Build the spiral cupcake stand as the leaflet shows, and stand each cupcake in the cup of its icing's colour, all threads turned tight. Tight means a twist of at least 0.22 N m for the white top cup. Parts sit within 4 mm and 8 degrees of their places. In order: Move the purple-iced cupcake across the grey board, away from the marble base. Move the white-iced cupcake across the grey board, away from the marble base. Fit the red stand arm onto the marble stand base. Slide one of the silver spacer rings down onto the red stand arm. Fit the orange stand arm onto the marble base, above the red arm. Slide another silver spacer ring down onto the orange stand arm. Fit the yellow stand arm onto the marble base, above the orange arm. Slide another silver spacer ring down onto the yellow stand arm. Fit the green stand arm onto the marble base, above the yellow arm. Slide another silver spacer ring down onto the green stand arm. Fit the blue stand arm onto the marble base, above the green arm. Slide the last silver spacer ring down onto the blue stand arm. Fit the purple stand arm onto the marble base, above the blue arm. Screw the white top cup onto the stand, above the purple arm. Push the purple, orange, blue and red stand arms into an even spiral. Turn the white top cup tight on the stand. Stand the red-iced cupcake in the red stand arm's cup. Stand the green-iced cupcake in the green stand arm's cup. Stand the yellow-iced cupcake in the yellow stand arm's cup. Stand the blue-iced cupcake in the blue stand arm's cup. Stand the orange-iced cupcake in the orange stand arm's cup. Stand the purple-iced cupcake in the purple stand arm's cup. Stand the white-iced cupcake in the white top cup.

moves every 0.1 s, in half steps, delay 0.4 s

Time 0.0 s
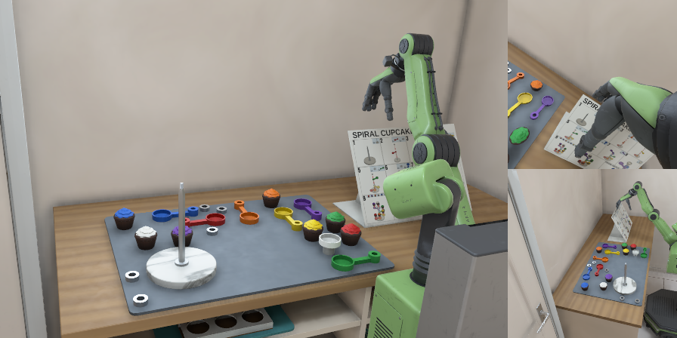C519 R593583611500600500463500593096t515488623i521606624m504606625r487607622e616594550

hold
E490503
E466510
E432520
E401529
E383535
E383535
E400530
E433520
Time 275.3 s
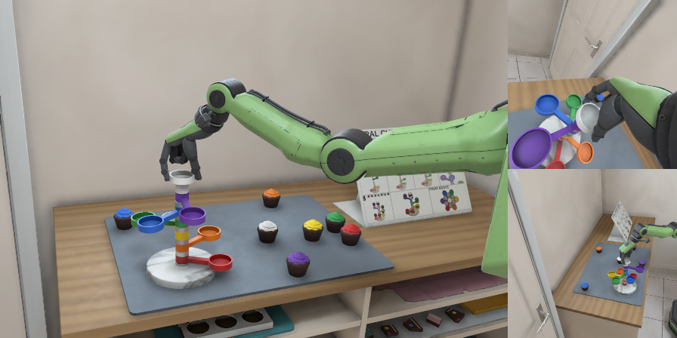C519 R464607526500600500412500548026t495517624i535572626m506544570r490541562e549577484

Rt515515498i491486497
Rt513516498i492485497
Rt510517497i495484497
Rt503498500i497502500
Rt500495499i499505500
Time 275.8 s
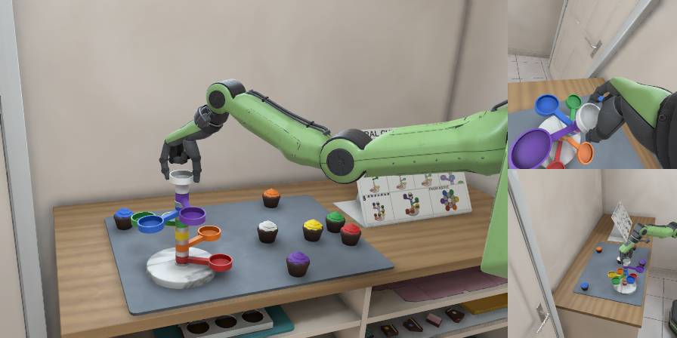C519 R463607526500600500412500548034t510512625i521577626m506544570r490541562e549577484

Rt497496500i502505500
Rt491498500i509502500
Rt483503500i517497500
Rt479507499i520493500
Rt483510499i515491500
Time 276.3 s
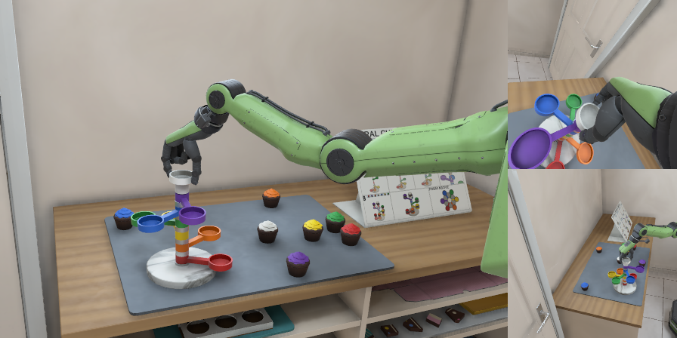C519 R463607526500600500412500548039t516508624i515581626m506544570r490541562e549577484

Rt494511500i505489499
Rt505515501i496486498
Rt511518501i492484497
Rt514513502i492487498
Ri491487498
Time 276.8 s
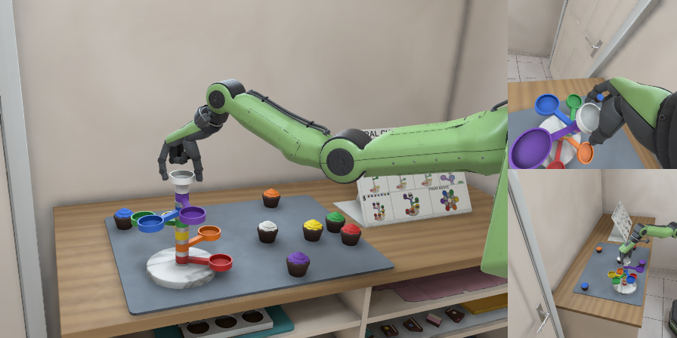C519 R463607526500600500412500548031t492514624i537575626m506544570r490541562e549577484

Rt514511501i490488497
Rt514512500i489487497
Rt515512499i489487497
Rt516513498i489487496
Rt516515498i490486497
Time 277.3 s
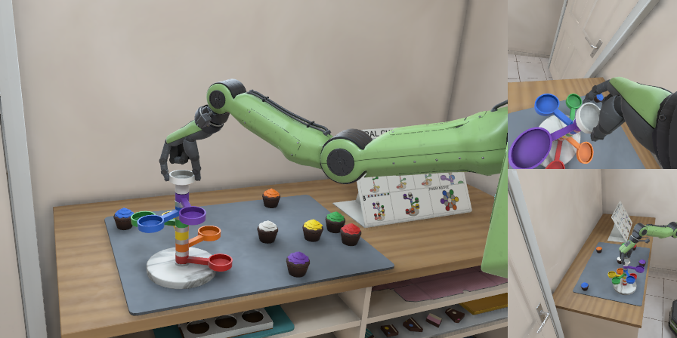C519 R464607526500600500412500548027t497517625i535572626m506544570r490541562e549577484

Rt514516498i491486497
Rt512517497i494485497
Rt504500500i496501500
Rt501496499i499504500
Rt499496500i500505500
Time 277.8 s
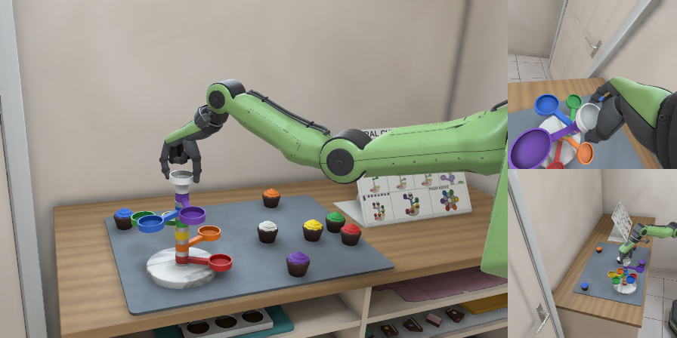C519 R463607526500600500412500548035t511511625i519577626m506544570r490541562e549577484

Rt494497500i505503500
Rt486501500i514499500
Rt480506500i520494500
Rt481509499i519492500
Rt490510500i510491500
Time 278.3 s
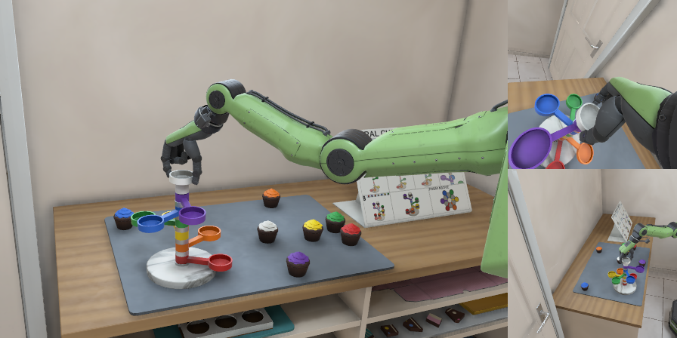C519 R463607526500600500412500548041t515508624i515582625m506544570r490541562e549577484

Rt501514501i499487499
Rt509517501i492484497
Rt513514502i491486497
Rt514513501
Rt514512501i491487497
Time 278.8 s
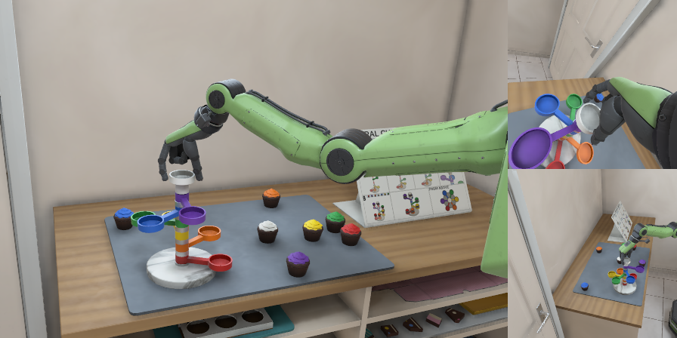C519 R464607526500600500412500548027t492516624i537572626m506544570r490541562e549577484

Rt514512500i490488497
Rt514513499i489488496
Rt515513499i488488497
Rt515514498i489487497
Rt515516498i491486497
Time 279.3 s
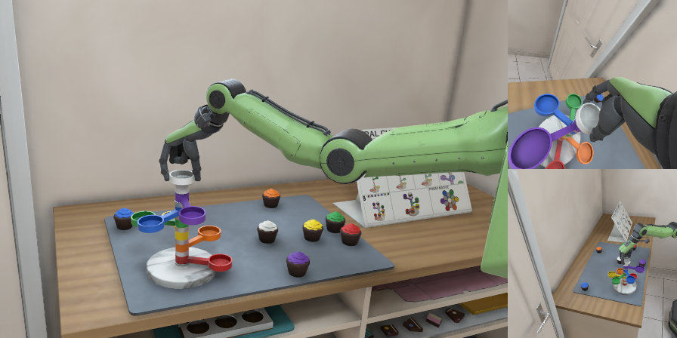C519 R464607526500600500412500548028t498516625i534572626m506544570r490541562e549577484

Rt513517497i494485497
Rt505500500i495501500
Rt502498499i497503500
Rt500496500i499505500
Rt497497500i502503500
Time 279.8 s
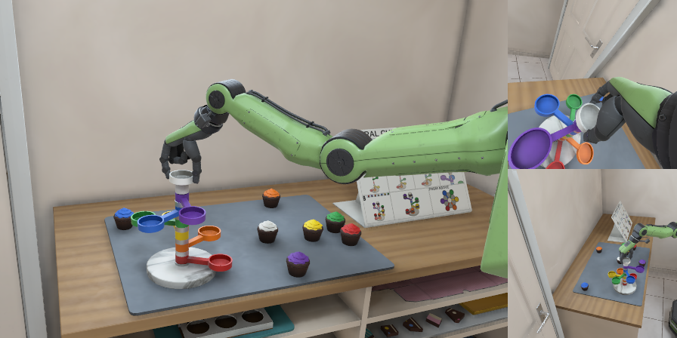C519 R463607526500600500412500548035t512511625i518577625m506544570r490541562e549577484

Rt490499500i511501500
Rt482504500i518496500
Rt480508499i521492500
Rt486510499i514491500
Rt496512500i503489499
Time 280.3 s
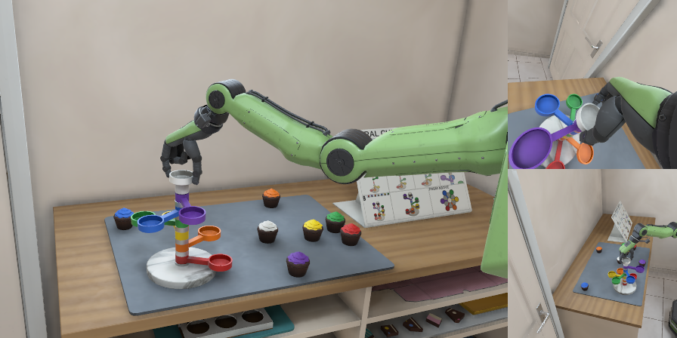C519 R463607526500600500412500548041t513507625i516582626m506544570r490541562e549577484

Rt506516501i494485498
Rt510517501i491484497
Rt513513502i491487498
Rt513512501
Rt514511501i490488497
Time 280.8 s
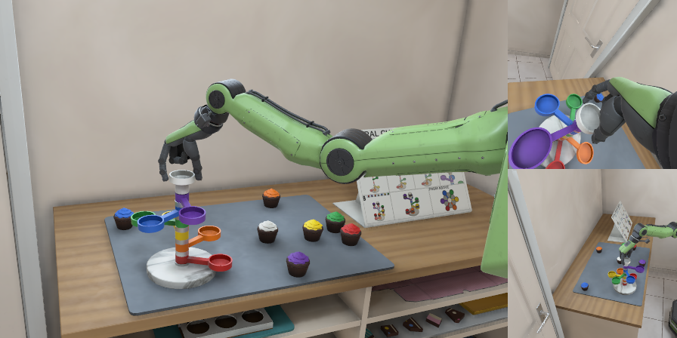C519 R464607526500600500412500548025t493517624i537571625m506544570r490541562e549577484

Rt514512499i489488496
Rt515512498i488488496
Rt516514498i489487497
Rt515515498i490486497
Rt513517498i492485497
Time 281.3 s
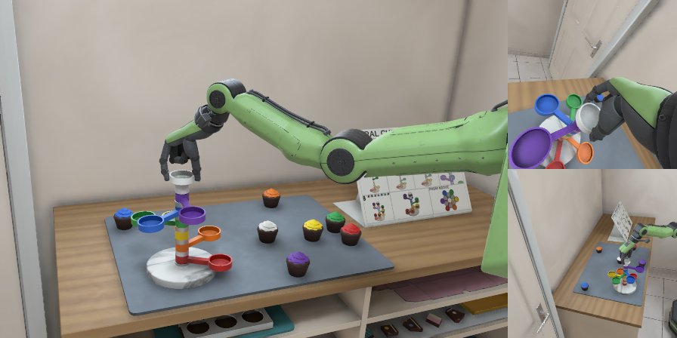C519 R464607526500600500412500548028t499516625i533573626m506544570r490541562e549577484

Rt510517497i494484497
Rt502499500i496502500
Rt500496499i499505500
Rt498496500i501505500
Rt492498500i507502500
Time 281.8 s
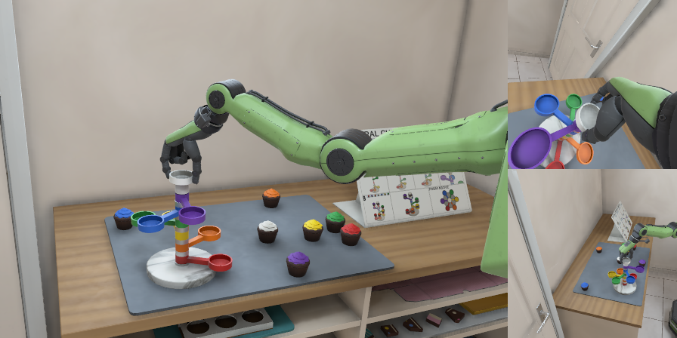C519 R463607526500600500412500548035t514511625i517577625m506544570r490541562e549577484

Rt484502500i515498500
Rt479507500i521493500
Rt482508499i518492500
Rt492511500i508490500
Rt503515501i497487499
